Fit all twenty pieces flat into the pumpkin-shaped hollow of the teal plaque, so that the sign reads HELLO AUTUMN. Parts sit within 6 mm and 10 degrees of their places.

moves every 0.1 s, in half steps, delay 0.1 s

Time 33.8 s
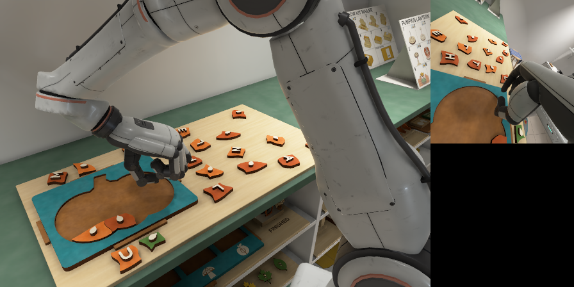C530 R472612402507600501597493523004t524548654i525586657m509561605r486557594l470556584e516506340

R594518591503540496500
R577526573503534496500
R555532552501524496500
R529530528501514496500
R512522511502506498500
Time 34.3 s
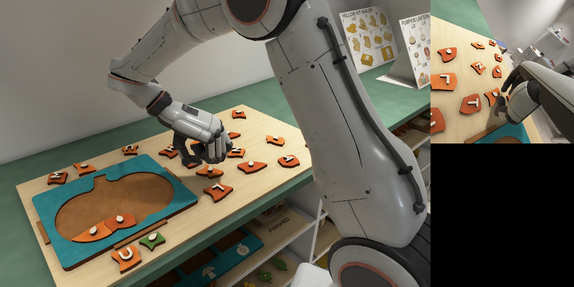C530 R492619421509600498599491493004t525548654i525586657m509561605r486557594l470556584e516511353

R502510500
hold
hold
hold
hold
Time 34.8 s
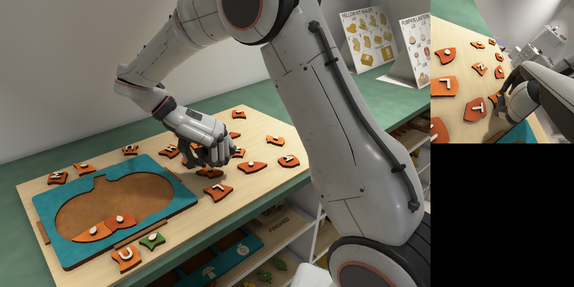C530 R492621422509600499599491491004t525548654i525586657m509561605r486557594l470556584e516511354

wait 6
R502504498
R502510498
R502510498
R502508498
hold
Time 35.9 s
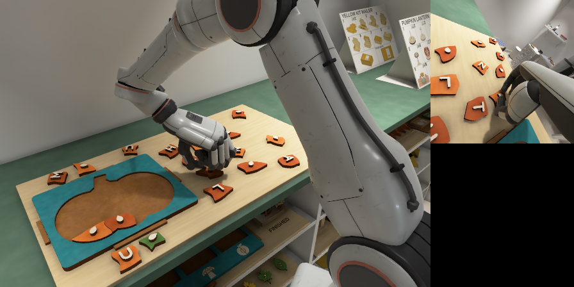C530 R492624422509600499599491491004t525548654i525586657m509561605r486557594l470556584e515512354

R502500498
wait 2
Rt500505501i500495500
hold
Rt500505500i501494500
Rt500504500i501494500
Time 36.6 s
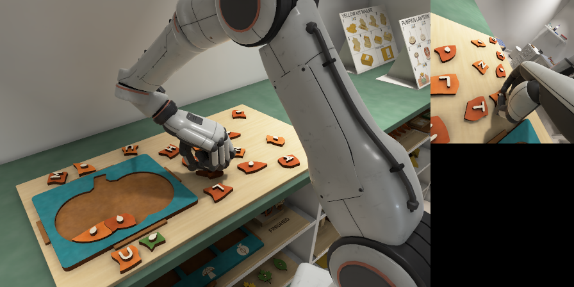C530 R492624422509600499599491491000t525553655i525582657m509561605r486557594l470556584e515512354

Ri501494500
Rt500500498i500498498
R500500498500500502500t500502497i500496496m500501497r500500497l500500498
Rm500500495r500500496l500500496
R502492500t501505498i501495498r500500496
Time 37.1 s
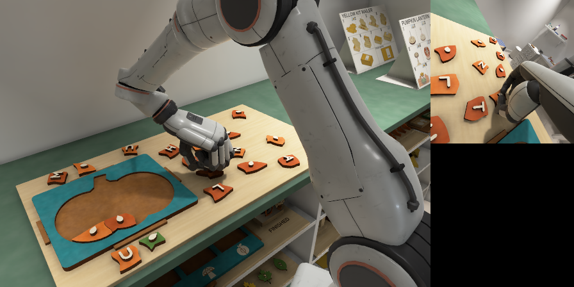C530 R492624422509600499599491491000t524552654i526580657m509562603r486557592l470556583e516512354

R502480500t501506498m500500495r500500496l501501496
R499466496500496500500t501504499i501497499m500500496r500500496l501501497
R496452489500490500500m500500496r500501496l501501497
R482452476500476500500m500501496l500501498
R464458458502456498500t500504498i500496498r500502498l500501498
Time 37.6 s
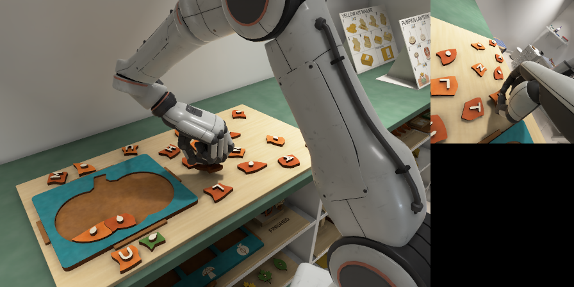C530 R491616421508600499600492498000t525553655i526580657m509562596r486558586l470557577e518508349

R447474440502436498500m500501498r500501498
R437488430500424500500t500505498i500495498m500501497r499501497l500501498
R430496424500418500500t500506497i501494497m500501497r499501497l500501498
R424498421500414500500t501506497m500500497r500501497l500501498
R425500419500416500500t501507497m500500498r500502498l500501498
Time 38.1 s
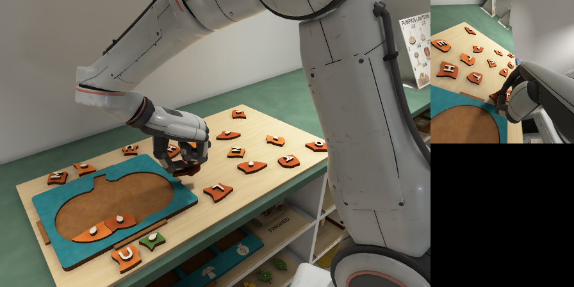C530 R477611406508600505585491552000t524553655i526580657m509564591r486559582l469559574e524500333

R424506421500418502500r500502498
R433514429499428504500
R449522442499444504500
R466522465499464504500
R485518485498484502500
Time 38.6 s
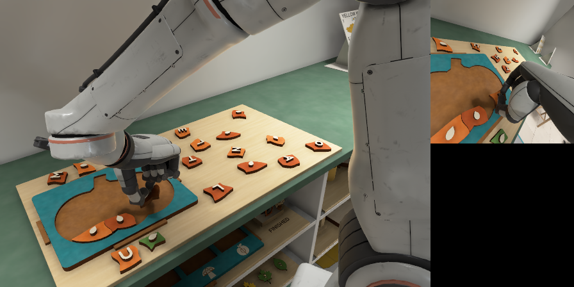C530 R457615385503599510527489596000t525553655i526580657m509564590r486561580l469560572e534496321

R496510497498496502500
R500504500t500505497m500500499
Rt500504498i501496498m500501500
Rt500503498m500500502r500499502l501499502
Ri501497498m500499504r500499503l501498503
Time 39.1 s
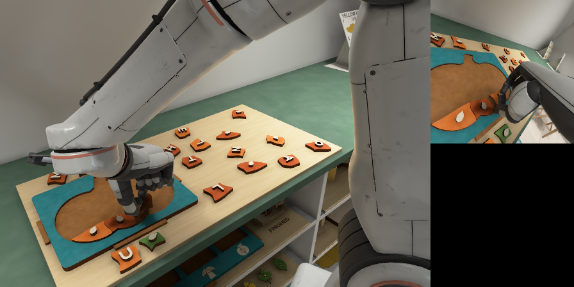C530 R456617384502600509523490597000t524553655i526580657m509564589r486561580l469560572e533496321

Rm500499504r500499503
Rm500499503l501499502
R502500502
hold
hold
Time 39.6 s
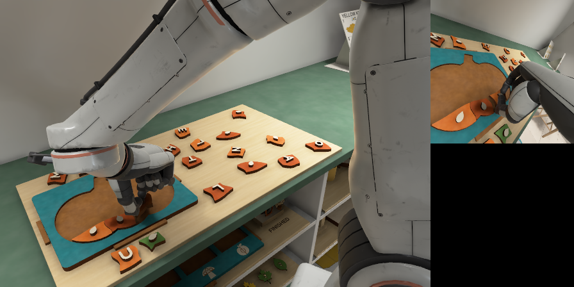C530 R456617384502600509524491597000t524553655i526580657m509562594r486560584l470557576e533496321

R502498500
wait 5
R502500500
R502504500
R502506498500502502500
R500508498
R500508498500502500500
